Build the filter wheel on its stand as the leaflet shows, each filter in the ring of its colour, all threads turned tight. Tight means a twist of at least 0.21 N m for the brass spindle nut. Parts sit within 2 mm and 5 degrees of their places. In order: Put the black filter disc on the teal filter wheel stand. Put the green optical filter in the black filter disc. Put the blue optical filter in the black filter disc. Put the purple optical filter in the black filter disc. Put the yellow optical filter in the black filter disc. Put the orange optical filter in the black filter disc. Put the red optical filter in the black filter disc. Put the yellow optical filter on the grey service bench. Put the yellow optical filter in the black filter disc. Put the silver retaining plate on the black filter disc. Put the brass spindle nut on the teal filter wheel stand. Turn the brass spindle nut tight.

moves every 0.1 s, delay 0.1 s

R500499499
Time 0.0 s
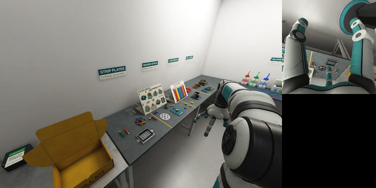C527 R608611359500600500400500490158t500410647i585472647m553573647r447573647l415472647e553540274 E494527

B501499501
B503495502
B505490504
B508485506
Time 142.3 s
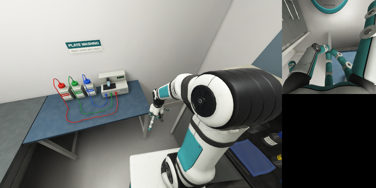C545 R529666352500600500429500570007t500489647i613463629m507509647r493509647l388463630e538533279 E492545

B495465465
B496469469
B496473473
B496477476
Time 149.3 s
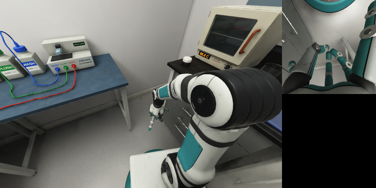C545 R530666352500600500429500570007t500489647i613463629m507509647r493509647l388463630e541532280 E492545

R501515500e500517499
R500519499e500520500
R500522500e500521502
R501526500e499521505
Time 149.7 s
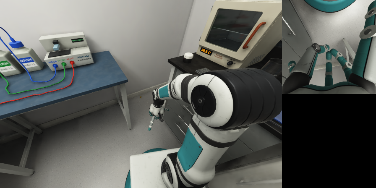C545 R530666352500600500429500570007t500489647i613463629m507509647r493509647l388463630e541532279 E492545

R501524500e499521504
R501521499e500520501
R500519499e500520500
R500520500e500520500
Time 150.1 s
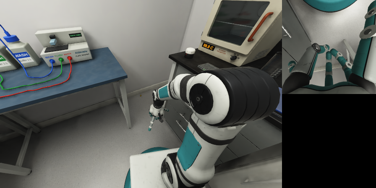C545 R530668352500600500429500570007t500489647i613463629m507509647r493509647l388463630e541532281 E492545

R501520500e500521500
R501519500e500521499
R500519499e500521499
R500519499e500521499
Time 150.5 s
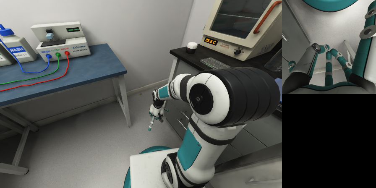C545 R530667352500600500429500570007t500489647i613463629m507509647r493509647l388463630e541532281 E492545

R501521500e500521500
R501522500e500521501
R500521500e500521501
R500519499e500520499
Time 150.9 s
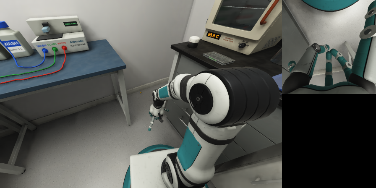C545 R530668352500600500429500570007t500489647i613463629m507509647r493509647l388463630e541532281 E492545

R501518499e500520499
R501518500e500520499
R500520500e500521501
R500520500e500521500
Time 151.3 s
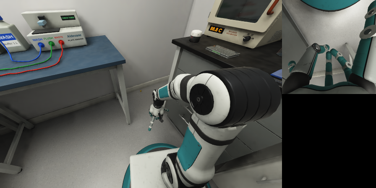C545 R530667352500600500429500570007t500489647i613463629m507509647r493509647l388463630e541532281 E492545

R501521500e500521500
R501521500e500521500
R500521499e500521500
R500520499e500521499
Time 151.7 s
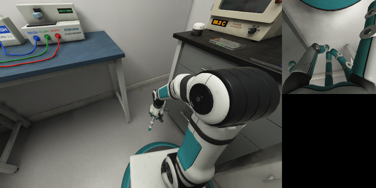C545 R530668352500600500429500570007t500489647i613463629m507509647r493509647l388463630e541533281 E492545

R500520500e500521500
R501519500e500521500
R501519500e500520500
R500520500e500520501
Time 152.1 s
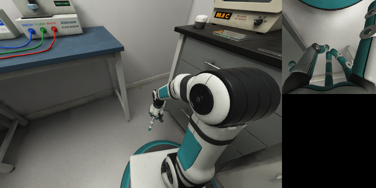C545 R530667352500600500429500570007t500489647i613463629m507509647r493509647l388463630e541532281 E492545

R500520500e500520501
R500520500e500520500
R500519500e500520499
R500516499e501520497
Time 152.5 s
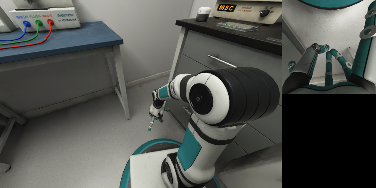C545 R530668352500600500429500570007t500489647i613463629m507509647r493509647l388463630e541532281 E492545

R501512499e501518494
R501508500e501513496
R500504501e500506499
R500502500
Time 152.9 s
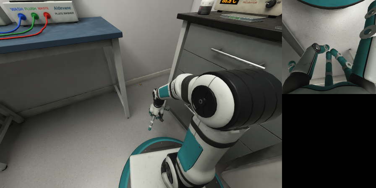C545 R530665352500600501429500570007t500489647i613463629m507509647r493509647l388463630e541532279 E492545

hold
hold
hold
B502500500
B509502500
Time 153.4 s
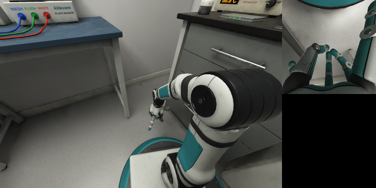C545 R530666352500600500429500570007t500489647i613463629m507509647r493509647l388463630e541533279 E492545

B519503499
B531505499
B541506499
B549508499
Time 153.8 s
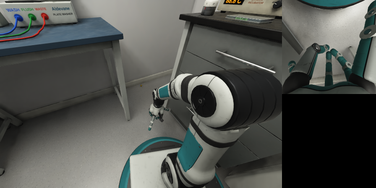C545 R530666352500600501429500570007t500489647i613463629m507509647r493509647l388463630e542533277 E492545

B555509498
B560510498
B563510498
B565510498
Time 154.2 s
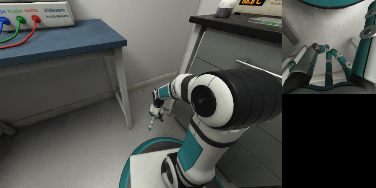C545 R530666352500600501429500570007t500489647i613463629m507509647r493509647l388463630e542533276 E492545

B564510498
B562509498
B557509498
B551508498
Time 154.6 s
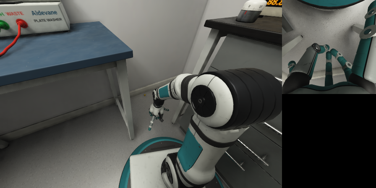C545 R530666352500600500429500570007t500489647i613463629m507509647r493509647l388463630e542533276 E492545

B544507499
B535505499
B525504499
B514503499
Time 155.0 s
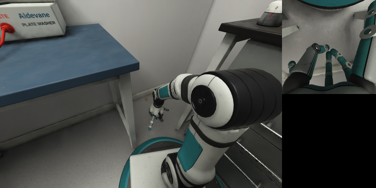C545 R530666352500600500429500570007t500489647i613463629m507509647r493509647l388463630e542533278 E492545

hold
hold
hold
hold
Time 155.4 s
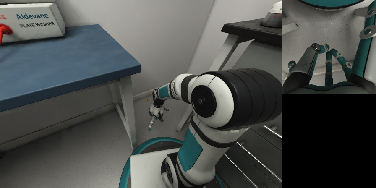C545 R530666352500600500429500570007t500489647i613463629m507509647r493509647l388463630e541533279 E492545

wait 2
Rt500498501i499500501m501502501r499502501
Rt500482506i494502506m510515506r490515506l505502505
Rt500454508i485505512m526537508r474537508l515505511
Rt500435502i477508515m538553502r462553502l523507515
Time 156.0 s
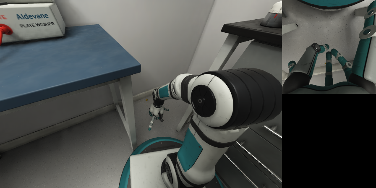C545 R530666352500600500429500570016t500484649i612464630m509513648r490513648l388464630e541533279 E492545

Rt500442494i478507512m536549494r464549494l521507512
Rt500464492
Ri494502503
Rt500495498m504506497r496506497
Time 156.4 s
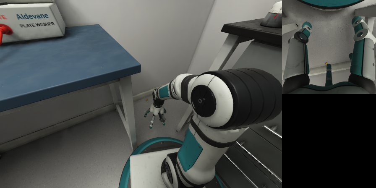C545 R530666352500600500429500570151t500415649i587471645m549567649r451567649l412471645e541533279 E492545

Rt500499499
R500501502t500503499i496501500m499499499r501499499l504501500
R499504508501500500500t500507499i493502500m497495500r504495500l507502500
R499507515502499500500t500509500i491503500m495493500r505493500l509503500
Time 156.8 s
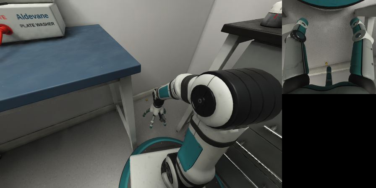C545 R530666353500600500429500570158t500411647i585472647m552572647r448572647l415472646e541533280 E492545

R499510521502499500500t500510500i491503500m494492500r506492500l509503500
R498512526502499501500t500509500i490503500m494492500r506492500l510503500
R498514528503499501500t500507500i490503500m494491500r506491500l510503500
R498514528504499500500t500505500i490504500m494491500r507491500l510503500
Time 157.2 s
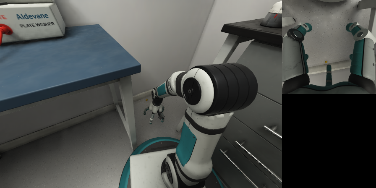C545 R529671361500600503428498569138t500423647i573476647m545562647r455562647l427476647e540535289 E492545

R497514528504499500500t500505500i490504500m493491500r507491500l510504500
R497514528503499501500t500506500i490504500m493491500r507491500l511504500
R498513528503499501500t500507500i489503500m493491500r507491500l511504500
R498513529504499500500t500508500i489503500m493491500r507491500l511503500
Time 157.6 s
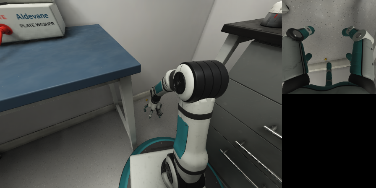C545 R528677374499600507427494568115t500430647i561481647m537551647r463551647l439480647e538540301 E492545

R497513529504498500500t500509500i489503500m493491500r507490500l511503500
R497513528t500509500i489504500m493490500r507490500l511504500
R498513528503499500500t500509500i489504500m493490500r507490500l511504500
R498514528504499500500t500509500i489504500m493490500r507490500l511504500
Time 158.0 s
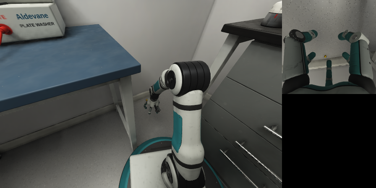C545 R526683387499599511425492566090t500441647i548484647m529541647r471540647l452484647e537546312 E492545

R497514528504499501500t500510500i489504500m493490500r507490500l512504500
R497514528503499501500t500510500i489504500m493490500r507491500l512504500
R498513528503499500500t500511500i488503500m493490500r507491500l512503500
R498513528504499500500t500511500i494502500m496495500r503495500l505501500
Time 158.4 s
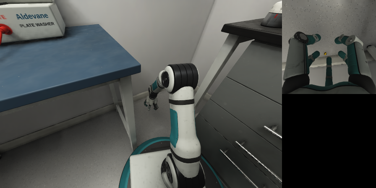C545 R525691401498599516424488564060t500455647i533490647m520527647r480528647l467490647e535555323 E492545

R497513529504499500500t500511500i494502500m497496500r503496500l505502500
R497514529503499500500t500511500
R498514528503499501500t500502499i496501499m497497499r502497499l504501499
R498513528504499501500t500511495i483505492m489485492r511485492l518506492
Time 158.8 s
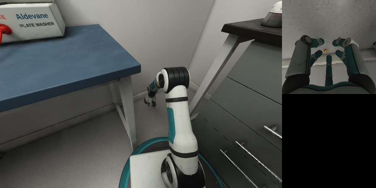C545 R524696412498598520423486563044t500467647i527491647m517523647r484523647l473491647e535561330 E492545

R498513528504499500500t500503500i500500499m500500499r500499500l501500500
R497513528504498500500m503503501
R497513528t500497501i505498502m504504502r497504502l495498502
R498513529503499500500t500501501i504499502m503503502r498504501l496499501
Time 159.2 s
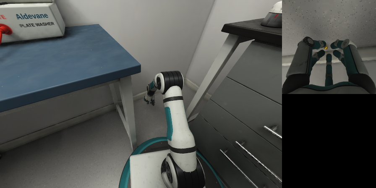C545 R523702424497597525422482560033t500472646i522493645m513519645r487518645l478493645e534570337 E492545

R498514529504499500500m501502501
R498514528504499500500
R497513528504499500500
R497513528503499500500
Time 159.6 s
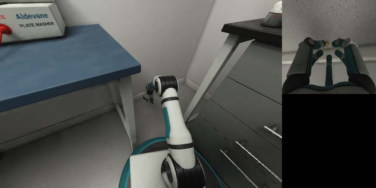C545 R522709437497596529421480558037t500473647i525492647m516521646r485522646l475492646e533581343 E492545

R498512526503499500500
R498511523503499501500
R498508518503499501500
R499505513
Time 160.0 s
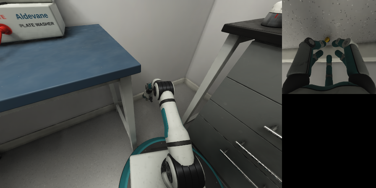C545 R520715450496594532420477556038t500473647i526492647m516522646r485522646l475492646e533595349 E492545

hold
R500500501
hold
R500499500
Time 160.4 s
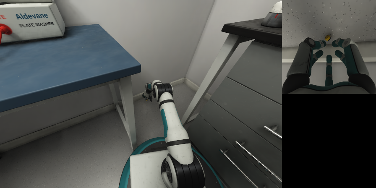C545 R520716452496594534420477555038t500473647i526492647m516522646r485522646l475492646e533597349 E492545

R500501501
R500506503
R500512505
R501516507
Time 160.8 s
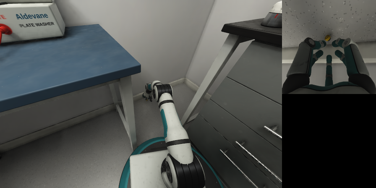C545 R520718453496594533420477555038t500473647i526492647m516522646r485522646l475492646e533599350 E492545

R501517508
R500516507
R500514505
R500510504
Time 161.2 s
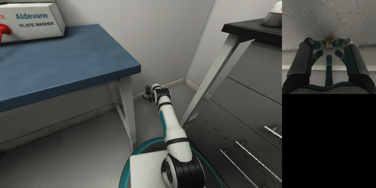C545 R520726456496594533420477555038t500473647i526492647m516522646r485522646l475492646e533608351 E492545

R500506503
hold
hold
hold
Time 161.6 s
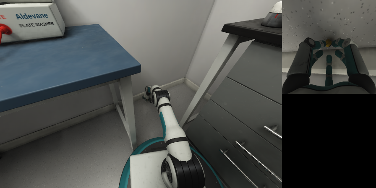C545 R520729457496594533420477555038t500473647i526492647m516522646r485522646l475492646e533613352 E492545

hold
hold
R500498500
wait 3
R499503501
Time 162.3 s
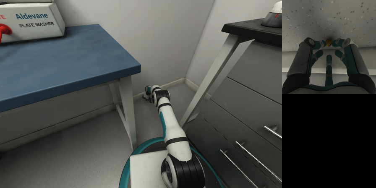C545 R520728457496594534420477555038t500473647i526492647m516522646r485522646l475492646e533613352 E492545

R499508502
R500511503
R500512504
R500511504
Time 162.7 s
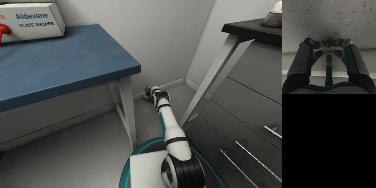C545 R520732458496594533420477555038t500473647i526492647m516522646r485522646l475492646e533617352 E492545

R499510503
R499506503
R500504502
R500502501
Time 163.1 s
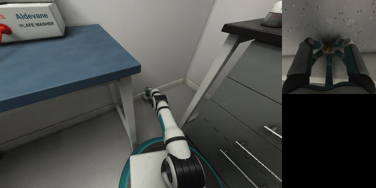C545 R520736460496594533420477555038t500473647i526492647m516522646r485522646l475492646e533624352 E492545

R500501500
hold
hold
Rt500503500i498500500m499499500r500499500l501500500
Rt500506500i495501500m497496500r502496500l504501500
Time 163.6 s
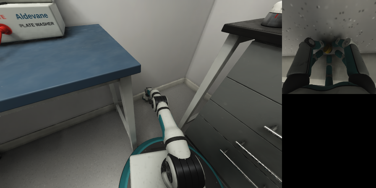C545 R520737460496594534420477555037t500474647i525492647m516522646r485522646l475492646e533626352 E492545

Rt500509500i492503500m495493500r504493500l507502500
Rt500506500i490503500m494491500r506491500l510503500
Rt500506500i495502500m497496500r503496500l504501500
Rt500503500i499500500m497495500r503496500l499500500
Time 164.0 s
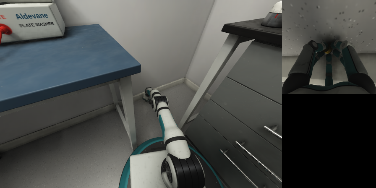C545 R520737460496594534420477555020t500482647i519495648m510514647r489514647l480494648e533626352 E492545

Rt500503498i493501497m498497498r502497498l506501497
Rt500506496i487503493m495493495r505493495l512503494
Rt500511494i482504490m492489492r508489492l518505491
Rt500511494i482504490
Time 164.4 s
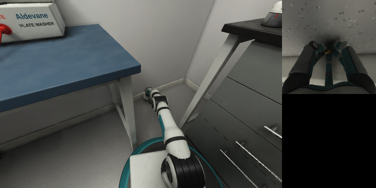C545 R520737460496594534420477555015t500483646i518495647m508512645r491512645l480495647e533626352 E492545

Rm494491494l517504491
hold
Ri483503491
Rr506491494
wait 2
R500497499
R500494498
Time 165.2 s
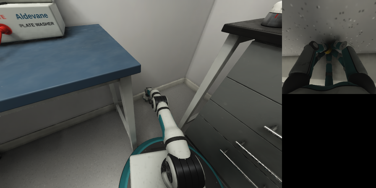C545 R520737460496594534420477555014t500484646i518496647m508511645r491512645l481495646e533626352 E492545

R501490497i482502491m496491495l517503491
R501487496
R501485495
R500485495
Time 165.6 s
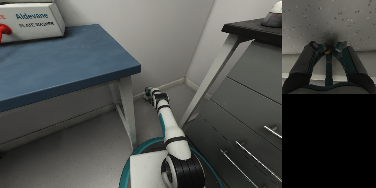C545 R520733459496594534420476555014t500484646i518495647m508511645r491512645l481495646e533620352 E492545

R500488496i482502490m495492495r505491495
R500491497
hold
hold
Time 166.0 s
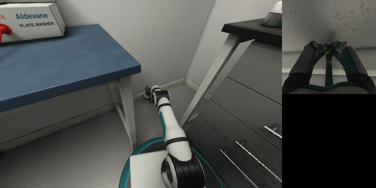C545 R520729457496594534420477555014t500484646i518495647m508511645r491512645l481495646e533613352 E492545

hold
hold
R501488496
R502477491499500499500t500511494i481502490m497492495r504491495
R502470482497500499500
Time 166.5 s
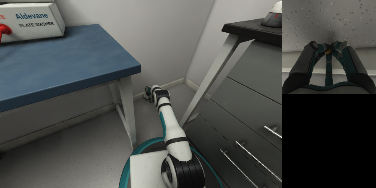C545 R520727456496594534420477555014t500484646i518495647m508511645r491512645l481495646e533611352 E492545

R502471471496500500500
R503470464496500500500
R504472461496500499500
R504474459496500499500
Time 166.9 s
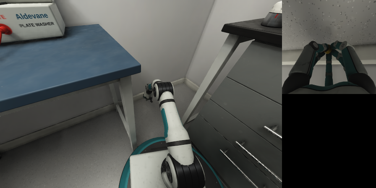C545 R521715445496595530420480556014t500484646i518495647m508511645r491512645l481495647e533591347 E492545

R504476458495500500500
R503476458495500500500t500511493m497493496r504492495l518502490
R503476458495500499500
R504476457495500499500
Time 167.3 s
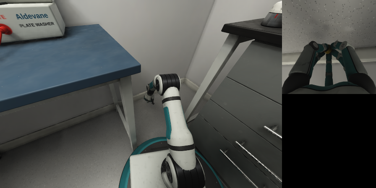C545 R523704427497597524420483557014t500484646i518495647m508511645r491512645l481495646e534573339 E492545

R504477457495500500500
R504478457496500500500i481501490r504492496
R504478457496500500500
R503477457495500499500
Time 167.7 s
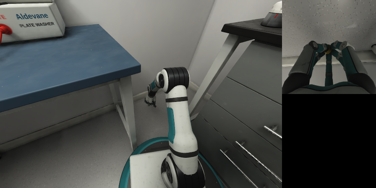C545 R525695408498598518420487558014t500484646i518495647m508511645r491512645l481495646e535559328 E492545

R503477457495500499500
R504478458496500500500m498493497
R504478458496500500500
R504478457495500499500
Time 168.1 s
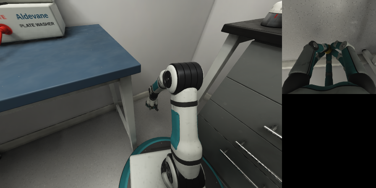C545 R526685389499599513420491559014t500484646i518495647m508511645r491512645l481495646e537547314 E492545

R503478457495500499500i480500489
R504478458495500500500
R504478458496500500500
R504479460496500499500
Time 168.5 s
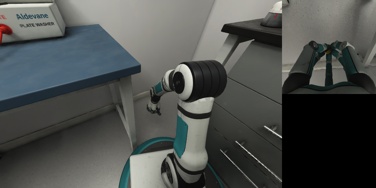C545 R528676371500600506420496559014t500484646i518495647m508511645r491512645l481495646e538538298 E492545

R503481463496500499500
R503484470496500500500
R502488478
R501493488
